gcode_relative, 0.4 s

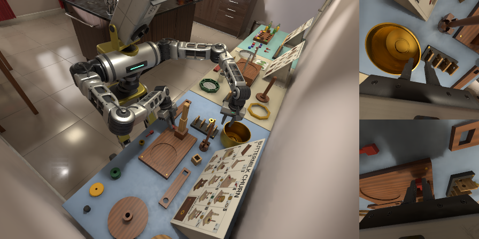R 335 57 840, 40 8 -91, -21 98 0, 15. L 543 253 915, 0 0 -100, -89 -46 0, 30. Base. Camera 749 -394 1581, -42 52 -74, 68 72 12

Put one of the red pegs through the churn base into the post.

T1 G91 G1 X8.4 Y0.9 Z-0.1 A0.0 B0.0 C0.0 S0.0
